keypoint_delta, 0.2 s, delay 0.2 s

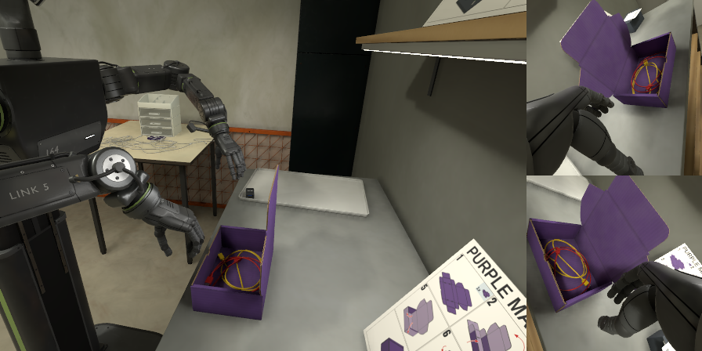R -149 364 470, 0 100 -1, 94 0 35, 27, tips 12 19 105, 18 59 105, 3 59 106, -11 59 102, -23 61 91. L -105 372 870, 0 100 0, -65 0 76, 81, tips 13 11 103, 18 -89 104, 3 -90 105, -10 -90 102, -24 -87 86. Base. Camera 1392, 1 40 92, 100 -3 0

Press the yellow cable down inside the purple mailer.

R507506510503500501493500503t500503500i500498500m500497500r500498500l500498500 L501503506499500498502500501t500496501i500504501m500502500r500502500l500501500 B500500500
